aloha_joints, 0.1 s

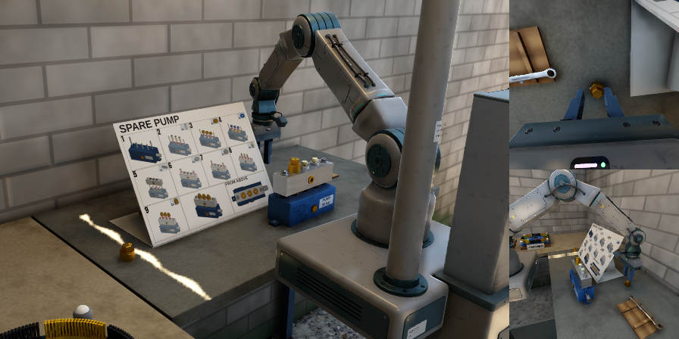R joints 9 53 -7 75 6 52 -22, 666 -146 71, 0 -1 -100, -7 100 -1, 33. Torso joints 577. Base. Camera -537 845 587, 74 -59 -33, -61 -79 4
[0.165, 0.918, -0.117, 1.317, 0.106, 0.915, -0.376, 0.30, 0.577, 0.000, 0.000, 0.000]

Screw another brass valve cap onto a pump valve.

[0.157, 0.959, -0.109, 1.251, 0.096, 0.938, -0.389, 0.30, 0.578, 0.000, 0.000, 0.000]
